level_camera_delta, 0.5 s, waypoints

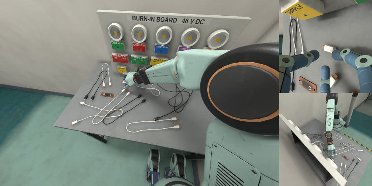R -95 477 452, -54 69 48, 48 72 -50, 27, tips 0 -21 146, 19 11 146, -19 10 146. Base. Head 10 54. Camera 1324, 0 80 59, 100 0 0

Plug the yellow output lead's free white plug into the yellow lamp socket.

R488510522509494503501t500500500i500500500m500500500 B500500500
